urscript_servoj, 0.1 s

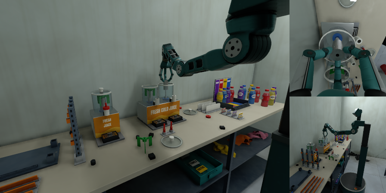R joints 10 71 58 -12 -91 -165, 692 -128 313, -1 0 -100, -87 49 1, 32, tips 0 -24 152, 21 12 153, -21 12 152. Torso joints 634. Base. Camera -184 528 452, 86 -45 -24, -47 -88 -4
servoj([0.1691, 1.2363, 1.0040, -0.2146, -1.5821, -2.8774])
rq_move(200)
set_thumb([0.000, -0.024, 0.152])
set_index([0.021, 0.012, 0.153])
set_middle([-0.021, 0.012, 0.152])
set_torso([0.634])
set_base([0.000, 0.000, 0.0000])

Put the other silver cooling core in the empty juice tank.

servoj([0.1694, 1.1945, 1.0202, -0.2145, -1.5560, -2.8716])
rq_move(225)
set_thumb([0.000, -0.010, 0.145])
set_index([0.001, 0.001, 0.142])
set_middle([-0.001, 0.000, 0.141])
set_base([0.000, 0.000, 0.0001])
